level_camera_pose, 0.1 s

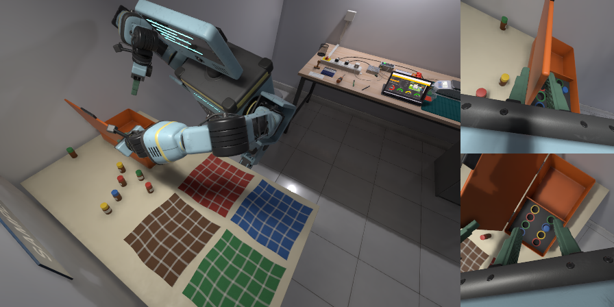R -370 489 787, -41 91 -8, -20 -1 98, 51. L -385 596 594, -65 49 59, 53 -27 81, 26. Base. Camera 831, 4 74 67, 100 -6 0
R407622447459591492480499598051 L404649399435549559553473581026 B500500500

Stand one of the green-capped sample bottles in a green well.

L404649399435549559553473581023
